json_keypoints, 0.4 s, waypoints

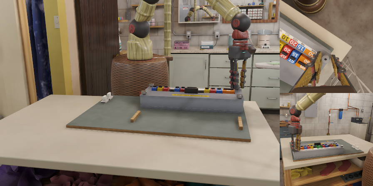R 607 384 99, 1 2 -100, -25 97 1, 29. Camera 1852 -234 410, -96 12 -25, 13 99 -3
{"arm": {"points": [606.2, 382.4, 219.3, 613.6, 360.5, 99.0, 601.1, 408.2, 99.7]}}

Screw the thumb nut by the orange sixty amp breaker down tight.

{"arm": {"points": [607.0, 382.6, 219.2, 613.1, 365.9, 99.0, 602.2, 402.6, 99.4]}}
